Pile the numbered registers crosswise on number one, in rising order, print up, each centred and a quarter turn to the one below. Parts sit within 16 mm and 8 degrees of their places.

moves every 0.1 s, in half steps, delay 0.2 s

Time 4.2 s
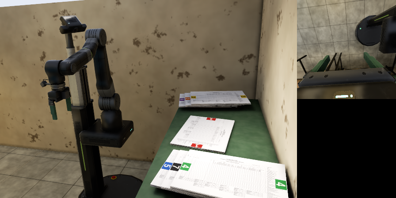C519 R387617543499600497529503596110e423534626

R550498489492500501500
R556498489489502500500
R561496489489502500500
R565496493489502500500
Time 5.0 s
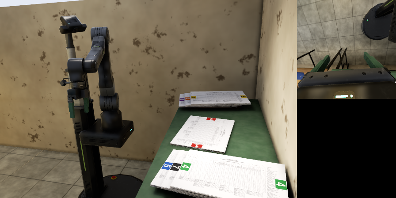C519 R412616537497598482531518593110e427532634

R590494506485500491500
R594494511484500489500
R599494516484500488500
R601492521485500485500
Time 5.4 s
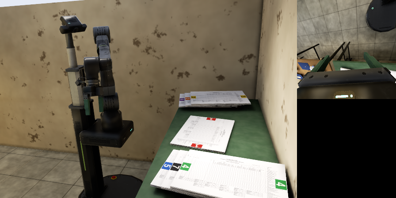C519 R431616538502596471533527591110e428532642

R602492528484500483500
R603492536485498480500
R604492544488498477500
R604492548489498474500
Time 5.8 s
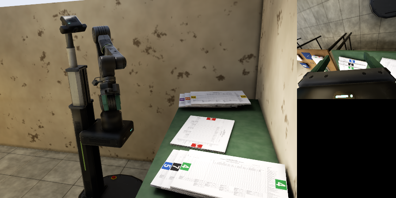C519 R453614542512591460536534587110e426531650

R604492557491496474500
R601492565492494473500
R600494570497490473500
R603500571500484480500
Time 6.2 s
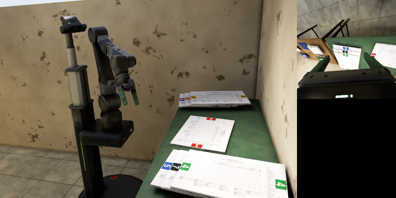C519 R475612554528584453541534585110e420532658

R604504573503478488500
R602506580504476489500
R599500586501474493500
R592488591497466497500
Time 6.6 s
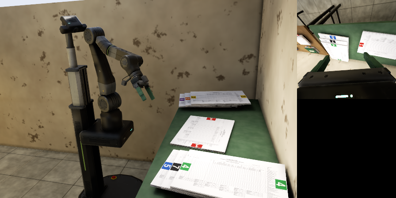C519 R497612569544579458534529589110e414533658

R587478595494460501500
R581472600493458503500
R577470606491458504500
R569470612490458502500
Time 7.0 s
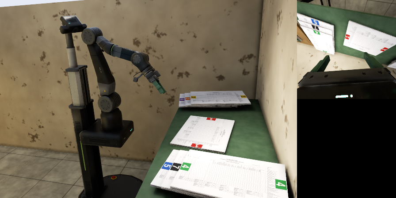C519 R517609589555577468512531594110e411533654

R559470616489460500500
R552470619491460500500
R545470622491458500500
R535470624489460500500
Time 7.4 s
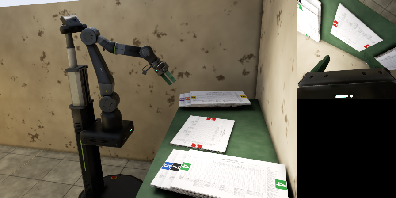C519 R531603614561576479483539591110e410533649

R527470626489460500500
R519468627491460500500
R517470628490460498500
R546478626487458490500
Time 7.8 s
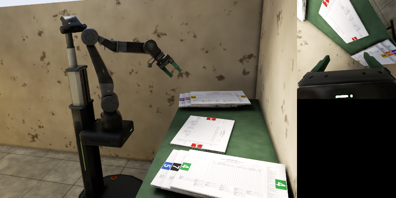C519 R538596644566575494455546577110e410533643

R588496608485458485500
R614514586483460481500
R614524572483462481500
R605528570483464481500
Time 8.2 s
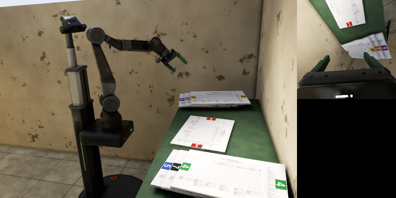C519 R551593666572569505441557558110e419532644

R596530569483466481500
R590534570485468480500
R584538568487470480500
R576542565485472480500
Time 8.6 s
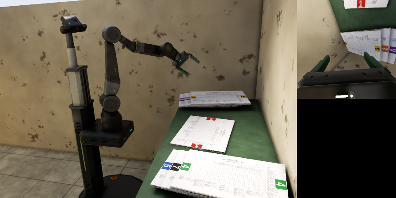C519 R573600682578561516438571534110e441532652

R568544562486472482500
R560544561488472481500
R553544557490474482500
R547544553490476482500
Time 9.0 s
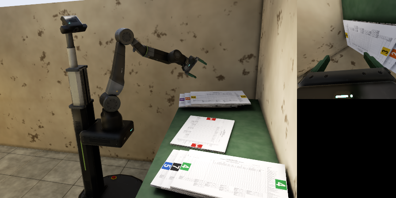C519 R589609696581552527443581513110e459537661

R542544551491478484500
R534544548492480486500
R528542544492482486500
R524538540494482485500
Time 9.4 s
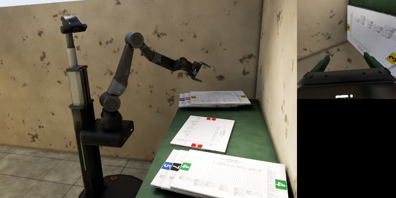C519 R599619709581545538452588498110e474544668

R519534538494484487500
R514534533495486489500
R511530530496486491500
R509528526497488493500
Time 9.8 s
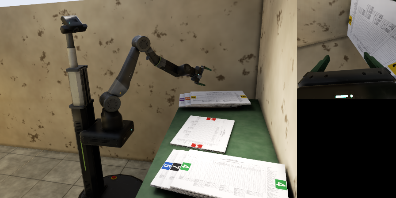C519 R605628718580540546462592488110e484551673

R507524521499490492500
R505518517499492492500
R504516514498494495500
R501510513498496496500
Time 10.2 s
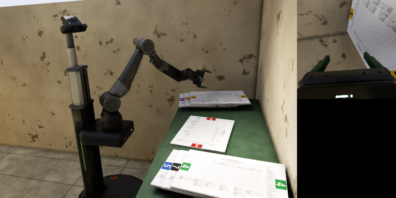C519 R607634724578536552469593482110e490557676

R500508509499496498500
R499504503499498498500
hold
hold
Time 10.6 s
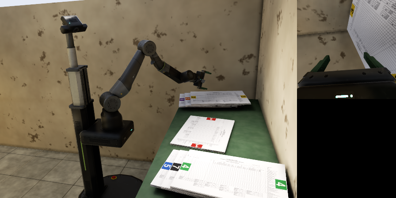C519 R608637726577535554471594480110e493559677

hold
hold
R495496498
R495494498
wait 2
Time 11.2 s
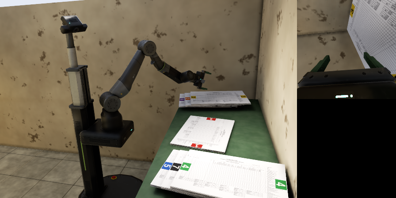C519 R608637726577535554472594480110e493559678

hold
R499516498
R501536497
R504554498
R505558498
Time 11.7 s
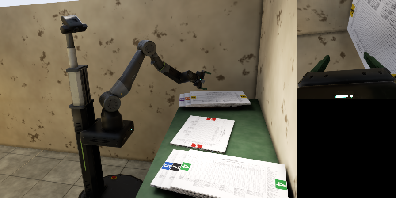C519 R608638726577535554472594480110e494560678

R503552497
R501538497
R497520499
hold
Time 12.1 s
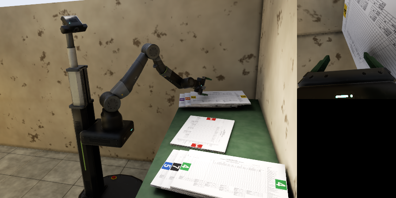C519 R609650726577535554472594480110e499566680

R497502499
hold
R494502501
R473502503
R448502505
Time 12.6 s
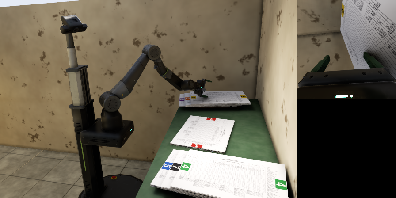C519 R609653726577534554472594480109e501568681

R425502509
R415502511
R412502512
R411502511
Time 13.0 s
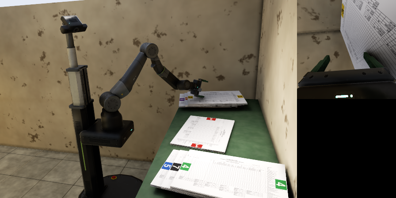C519 R600653727577534554472594480109e496563682

R411502511
R411502511
R411502511
R413502512
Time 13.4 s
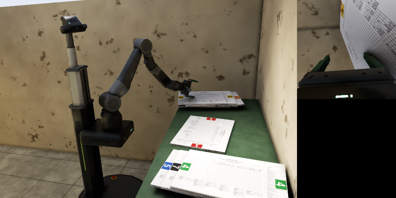C519 R582653730577534553472594480109e486556685

R423502509
R435500507
R451488504501502502500
R461476502502508499500
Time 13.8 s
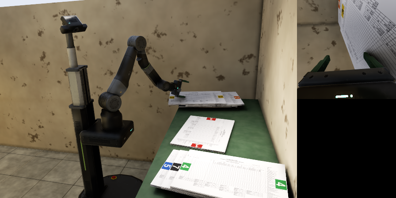C519 R563653732578534553473594480109e474551687

R461478502503518497500
R456490500504526494500
R450498500504532494500
R447500499503534492500
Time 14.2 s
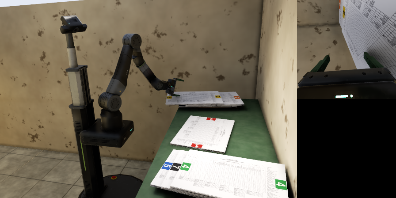C519 R555649733582532548472595484110e468548687

R447500499503534492500
R446500497503534492500
R445500498503534492500
R445500500501534493500
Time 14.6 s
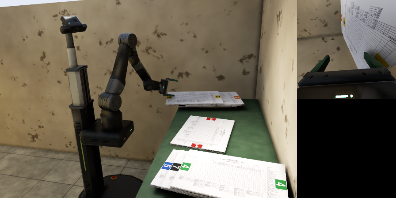C519 R544649733593526527475597492110e461548693

R446500502500536491500
R448500501500534491500
R454502500499528494500
R467500499500522496500
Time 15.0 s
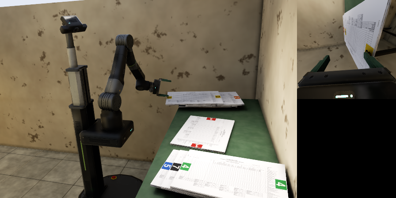C519 R532649733598520503480598499110e455550701

R482500499500512496500
hold
R499498498500500500500
R501498497
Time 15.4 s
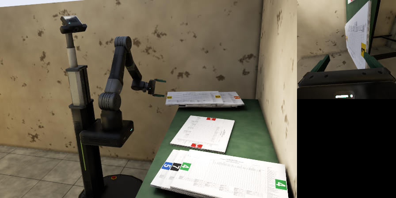C519 R524650734598516486485599502110e452553707

R499504498
R498526501500500496500
R496546502499498494500
R511546500499498494500
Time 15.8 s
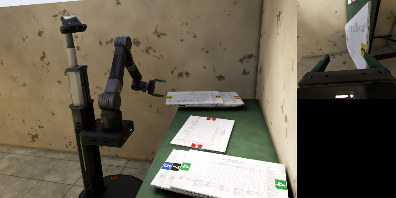C519 R524650734598516486485599502110e452554708

R533534495499500494500
R559518490
R576504489
R579500485
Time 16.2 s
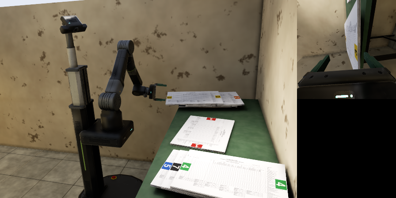C519 R527659734599511487489599501110e456562717

R573498488
R560498491
R542498492
R522498495
